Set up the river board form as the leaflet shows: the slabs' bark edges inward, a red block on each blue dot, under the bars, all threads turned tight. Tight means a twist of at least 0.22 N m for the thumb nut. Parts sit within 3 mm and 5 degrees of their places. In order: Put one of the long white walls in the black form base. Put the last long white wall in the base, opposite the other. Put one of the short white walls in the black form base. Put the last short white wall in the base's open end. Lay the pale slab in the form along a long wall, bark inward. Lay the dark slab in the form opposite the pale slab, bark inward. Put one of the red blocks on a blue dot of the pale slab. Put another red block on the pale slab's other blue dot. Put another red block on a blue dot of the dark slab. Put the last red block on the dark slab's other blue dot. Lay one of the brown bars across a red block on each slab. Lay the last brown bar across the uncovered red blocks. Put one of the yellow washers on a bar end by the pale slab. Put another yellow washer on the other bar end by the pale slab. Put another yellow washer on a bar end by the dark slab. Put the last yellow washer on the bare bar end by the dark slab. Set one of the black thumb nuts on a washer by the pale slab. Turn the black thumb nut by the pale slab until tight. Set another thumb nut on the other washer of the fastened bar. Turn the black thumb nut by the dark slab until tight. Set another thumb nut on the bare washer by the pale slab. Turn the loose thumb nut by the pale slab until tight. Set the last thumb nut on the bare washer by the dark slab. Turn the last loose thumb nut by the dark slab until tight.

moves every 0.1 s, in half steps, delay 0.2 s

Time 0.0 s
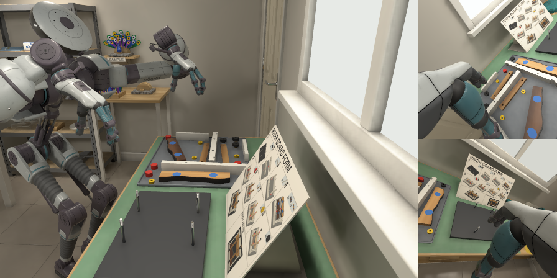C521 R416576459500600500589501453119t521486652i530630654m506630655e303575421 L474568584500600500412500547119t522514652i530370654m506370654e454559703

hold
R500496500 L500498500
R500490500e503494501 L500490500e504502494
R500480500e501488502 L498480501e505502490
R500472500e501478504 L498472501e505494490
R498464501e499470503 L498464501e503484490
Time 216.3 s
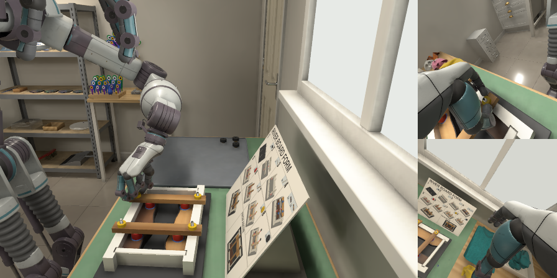C521 R457506355500600500600500495119t521486652i530630654m506630655e333484303 L446620442500600499554500584016t524468633i526418635m509445582e437552570

Lt500499500m500500507
Lm500500506
Lm500500503
hold
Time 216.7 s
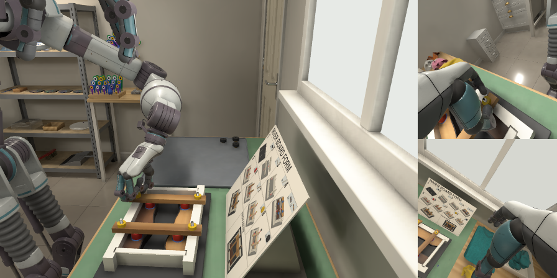C521 R457506355500600500600500495119t521486652i530630654m506630655e333484303 L446620442500600499554500584015t524467633i526417635m509445591e437552570

L500498500
L500482500
L500468500
L500474500
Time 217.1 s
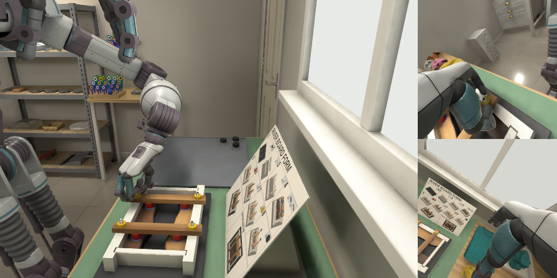C521 R457506355500600500600500495119t521486652i530630654m506630655e333484303 L446618442500600499554500584015t524467633i526417635m509445593e437551571

hold
hold
L500500500
hold
Lt500503505i500495507m500500506
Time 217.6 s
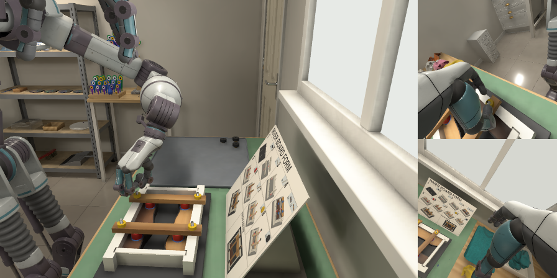C521 R457506355500600500600500495119t521486652i530630654m506630655e333484303 L446616442500600499554500584015t524467633i526417635m509445593e438550571

Lt500515515i501481517m499497525
Lt499531519i503465518m498472550
Lt501539512i504465509m500434552
Lt499529504i507476501m502437533
Lt498514499m503458510
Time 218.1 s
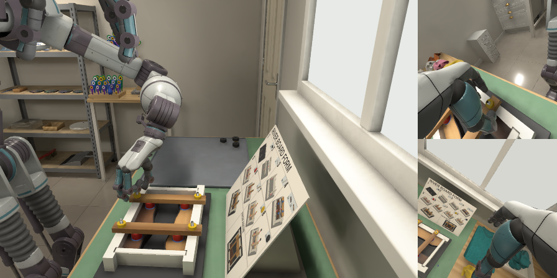C521 R457506355500600500600500495119t521486652i530630654m506630655e333484303 L446616442500600499554500584078t524498653i528381655m506417646e438550571

Lt497506499i504496500m501481500
hold
Lm500495499
L504496504t500493501i500502500m500502499
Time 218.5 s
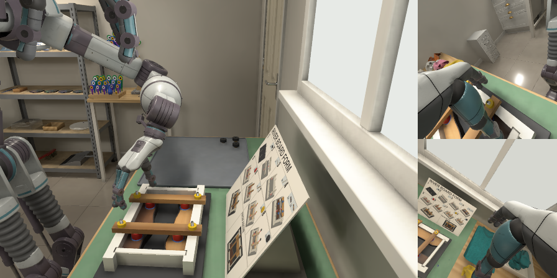C521 R457506355500600500600500495119t521486652i530630654m506630655e333484303 L446616442500600499554500584119t521513652i534371654m509371655e438550571

L511486517500498500500t500489501i500504500m500506499
L522472532500494500500t500488501i500507500m500509500
L532464550500490500500t500489500i500506499m500510500e497468546
L543464565500488500500t500490500i500505498m500511500
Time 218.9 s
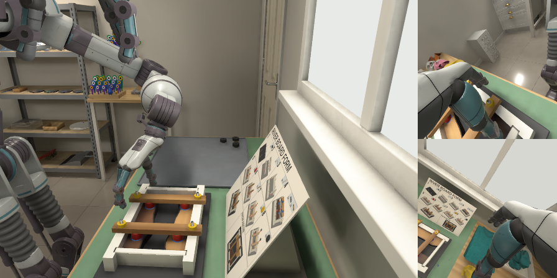C521 R457507355500600500600500495119t521486652i530630654m506630655e333484303 L447614445500600499553500585107t521504653i533379656m509375654e437548574

L552472580500486500500t500490500i500506499m500511500
L558482588502486500500t500489500i500508500m500511500
L562494591502484500500t500489500i500510500m500511500
L562500591500484500500t500489500i500510500m500511500e470478560
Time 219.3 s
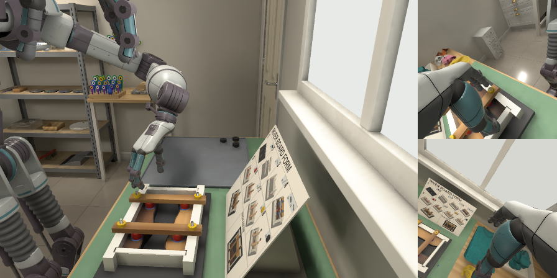C521 R457506355500600500600500495119t521486652i530630654m506630655e333484303 L459607462501600500544500590080t521490653i533388655m509391654e434542588

L562506593500484502500t500490500i500510500m500511500e470480558
L562504593500484500500t500492500i500510500m500510500e470480552
L560508592502482500500t500493500i500511500m500510500
L562504593502482500500t500499500i500511500m500504500
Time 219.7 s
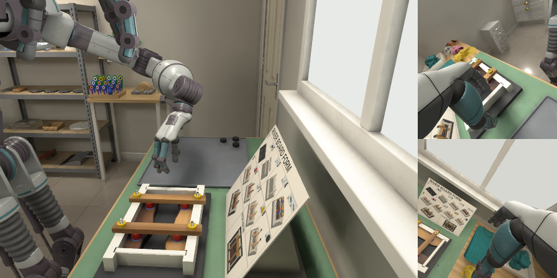C521 R457507355500600500600500495119t521486652i530630654m506630655e333484303 L472607481500600499532501595054t521477653i533401655m509405654e427538600

L562508593500484500500t500498500i500505500m500504500
L560510590500484500500t500501500i501500500m500501500
L562508591502484500500t500496500i500501500m500503500e480484529
L562508591502484498500t500499500i500502500m500501500e484482525
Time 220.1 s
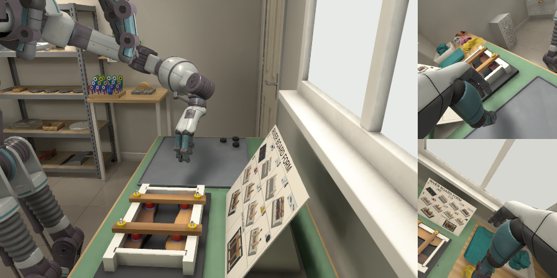C521 R457507355500600500600500495119t521486652i530630654m506630655e333484303 L485609501500600499520501598044t521474653i533410655m509411654e421536608

L562508591500484498500t500498500e484486523
L560512592500484500500e485492517
L562512593502482500500e489494513
L562512591502482498500e493496508
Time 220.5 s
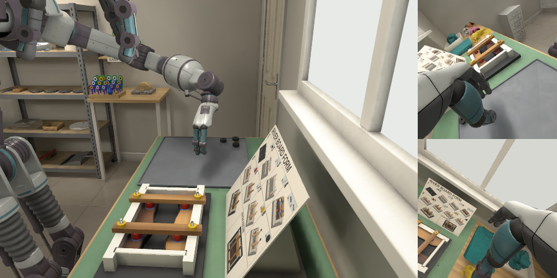C521 R457507355500600500600500495119t521486652i530630654m506630655e333484303 L496610518500600499510501599041t522473653i533412655m509412654e418533612

L560516590502484500500e496498506
L562510591500484498500e500496502
L560514590500484498500
L560516590502484500500
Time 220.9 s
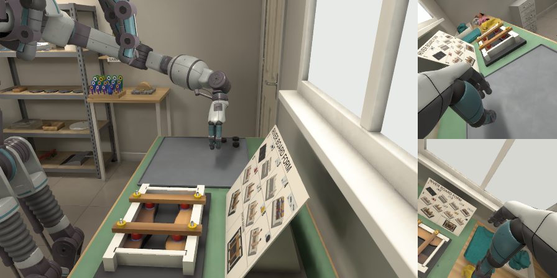C521 R457506355500600500600500495119t521486652i530630654m506630655e333484303 L509613538500600500498500600040t522472653i533412655m509412654e417533613

L560518590502484500500
L560516588502484498500
L560516588502484498500e522500479
L558518584502484498500e530498472
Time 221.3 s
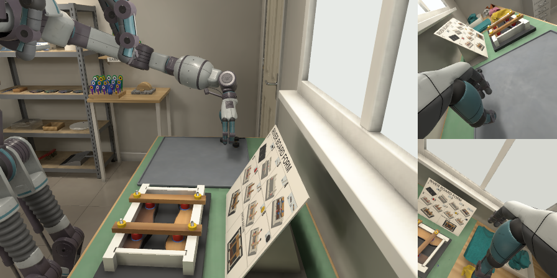C521 R457507355500600500600500495119t521486652i530630654m506630655e333484303 L524616560500600500484500599040t522472653i533412655m509412654e419534610

L553518576502486500500e532498466
L543516565502488500500
L536516553502490498500
L527512538502492498500
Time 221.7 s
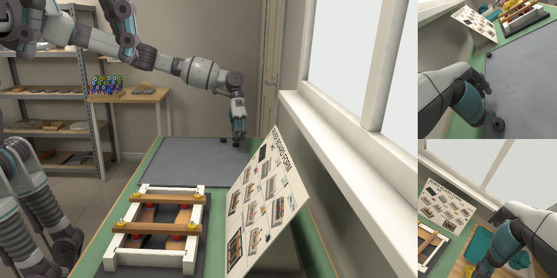C521 R457506355500600500600500495119t521486652i530630654m506630655e333484303 L534619575499600499475500597040t522472653i533412655m509412654e426534603

L515508519
hold
hold
L480512499
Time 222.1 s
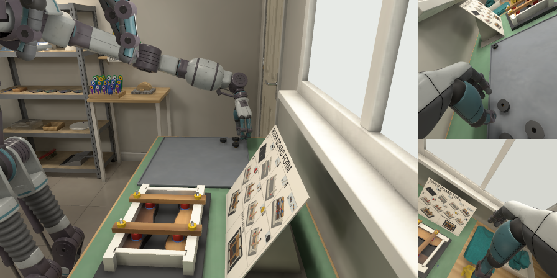C521 R457506355500600500600500495119t521486652i530630654m506630655e333484303 L538622582500600500471500596040t522472653i533412655m509412654e430535599

L462526495504498498500
L464540497
L478540498
L492538497
